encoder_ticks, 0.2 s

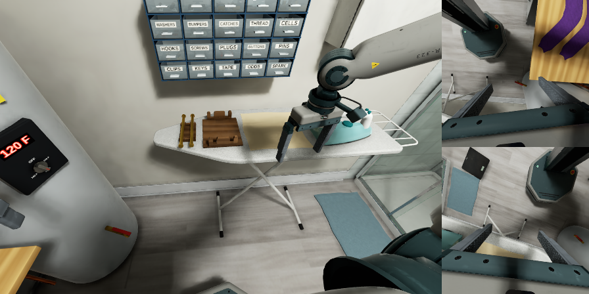R joints -23 127 15 131 -71 59 -132, 423 -373 1019, 0 0 -100, 0 100 0, 128. L joints 118 75 -93 136 -67 102 -117, 374 372 1096, 0 -1 -100, 0 100 -1, 128. Torso joints 695. Base. Camera 130 -18 1423, 68 -22 -70, -30 -95 0
1784,3490,2213,3544,1242,2721,551,128,3395,2901,989,3590,1284,3203,714,128,695,0,0,2048

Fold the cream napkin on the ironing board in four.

1783,3484,2209,3538,1241,2723,542,128,3395,2891,989,3590,1286,3202,723,128,695,8,-30,2048
